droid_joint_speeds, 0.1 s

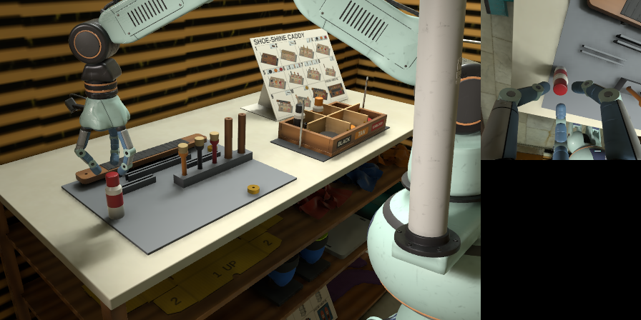R joints -39 47 65 -5 62 143, 480 394 129, -1 0 -100, -22 -98 0, 40, tips 0 -28 146, 24 14 146, -24 14 147. Torso joints 271. Base. Camera -281 782 527, 64 -64 -43, -70 -71 2

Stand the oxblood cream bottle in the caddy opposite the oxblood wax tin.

[0.01, 0.08, 0.04, 0.00, -0.13, 0.00, 0.72, 0.000, 0.000, 0.000, 0.000, 0.000, 0.000, 0.000, 0.000, 0.000, 0.000, 0.000, 0.000, 0.00]
